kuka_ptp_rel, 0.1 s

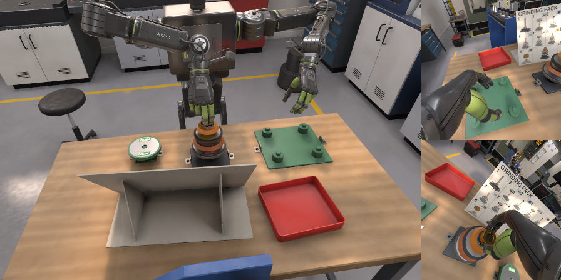R joints 119 20 -110 115 73 -74 102, 447 -17 196, -1 0 -100, 100 -4 -1, 32, tips 17 22 124, 24 68 125, 6 69 125, -10 40 59, -21 40 53. L joints 74 100 -79 134 80 -40 54, 372 295 160, 4 -47 -88, -100 -10 1, 62, tips 15 -8 125, 24 -85 125, 6 -85 125, -10 -40 66, -21 -39 60. Torso joints 464. Base. Camera 1166 -71 723, -75 6 -66, 12 99 -4

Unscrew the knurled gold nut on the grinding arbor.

R: PTP_REL {A1 -0.62, A2 2.90, A3 -0.13, A4 -0.13, A5 1.17, A6 6.31, A7 -12.18}
R: GRIP(17.3)
R: SET_thumb({thumb_x -0.2, thumb_y -3.3, thumb_z 0.0})
R: SET_index({index_x -0.1, index_y 1.2, index_z 0.1})
R: SET_middle({middle_x 0.3, middle_y 1.1, middle_z 0.0})
R: SET_little({little_x -0.4, little_y 1.0, little_z -1.3})
L: PTP_REL {A1 -0.04, A2 0.02, A3 -0.07, A4 -0.03, A5 -0.02, A6 0.10, A7 -0.05}
